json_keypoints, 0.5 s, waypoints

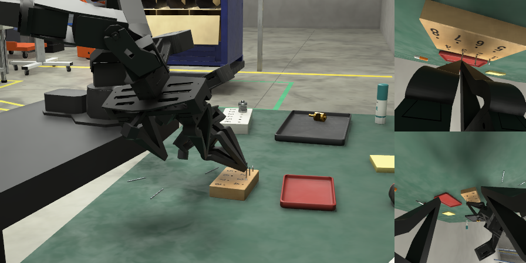R 492 -22 935, 21 48 -85, -98 12 -17, 66. L 519 144 867, 80 4 -60, -5 100 1, 1. Camera 820 -691 1162, -40 88 -26, 91 41 -1
{"right": {"points": [467.5, -79.0, 1037.0, 534.5, -26.8, 942.0, 450.4, -16.3, 927.3]}, "left": {"points": [423.4, 139.0, 939.0, 518.9, 154.6, 867.4, 519.9, 133.9, 867.2]}}

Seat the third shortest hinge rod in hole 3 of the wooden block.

{"right": {"points": [467.4, -78.9, 1037.0, 534.5, -26.6, 942.1, 450.4, -16.2, 927.4]}, "left": {"points": [423.3, 139.5, 934.4, 518.9, 154.7, 862.7, 519.8, 134.8, 862.4]}}
